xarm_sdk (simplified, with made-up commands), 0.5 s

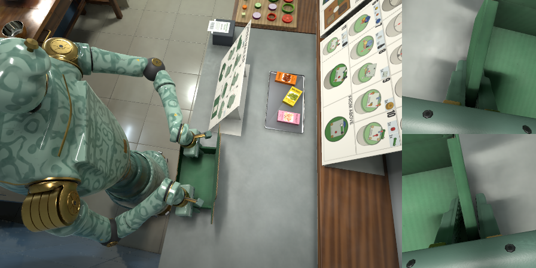R 394 -286 30, 37 -27 -89, -28 -94 17, 20. L 455 -51 31, 33 -10 -94, -29 -96 0, 9. Base. Camera 438 -349 975, 3 37 -93, 98 -19 -4
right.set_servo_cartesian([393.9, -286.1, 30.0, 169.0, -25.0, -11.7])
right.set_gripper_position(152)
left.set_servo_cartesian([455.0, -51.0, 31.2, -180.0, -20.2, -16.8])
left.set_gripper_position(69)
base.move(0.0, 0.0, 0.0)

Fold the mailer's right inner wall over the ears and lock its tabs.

right.set_servo_cartesian([394.1, -288.2, 28.6, 168.7, -24.5, -12.1])
right.set_gripper_position(146)
left.set_servo_cartesian([456.0, -52.4, 28.8, -180.0, -20.2, -17.0])
left.set_gripper_position(2)
base.move(0.1, 0.0, 0.0)
